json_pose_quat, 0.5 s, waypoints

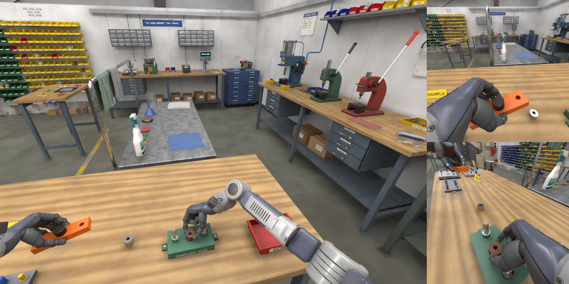R 567 -30 51, -35 39 -85, 75 67 0, 14, tips 15 26 124, 15 66 126, 6 44 64, -10 41 57, -22 41 52. L 561 335 162, 25 -56 -79, -96 -23 -14, 34, tips 15 -21 124, 21 -71 126, 4 -70 125, -12 -69 122, -28 -68 109. Base. Camera 126 -17 654, 86 -18 -48, -21 -98 0
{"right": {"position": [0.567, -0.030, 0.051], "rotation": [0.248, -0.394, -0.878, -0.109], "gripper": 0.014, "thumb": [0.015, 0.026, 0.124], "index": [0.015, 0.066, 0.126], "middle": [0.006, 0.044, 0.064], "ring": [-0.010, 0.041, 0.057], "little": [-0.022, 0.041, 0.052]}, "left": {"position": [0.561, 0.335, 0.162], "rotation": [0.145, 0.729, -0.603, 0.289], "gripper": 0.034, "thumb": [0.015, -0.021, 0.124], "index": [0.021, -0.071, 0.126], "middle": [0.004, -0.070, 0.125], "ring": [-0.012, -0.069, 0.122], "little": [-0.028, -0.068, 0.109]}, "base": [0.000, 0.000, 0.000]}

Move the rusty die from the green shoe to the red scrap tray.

{"right": {"position": [0.565, -0.039, 0.131], "rotation": [0.248, -0.393, -0.878, -0.110], "gripper": 0.001, "thumb": [0.016, 0.040, 0.120], "index": [0.017, 0.053, 0.122], "middle": [0.006, 0.045, 0.063], "ring": [-0.010, 0.044, 0.055], "little": [-0.021, 0.041, 0.052]}, "left": {"position": [0.560, 0.336, 0.164], "rotation": [0.144, 0.729, -0.604, 0.289], "gripper": 0.019, "thumb": [0.016, -0.060, 0.109], "index": [0.020, -0.050, 0.119], "middle": [0.004, -0.059, 0.121], "ring": [-0.012, -0.065, 0.121], "little": [-0.028, -0.066, 0.109]}}
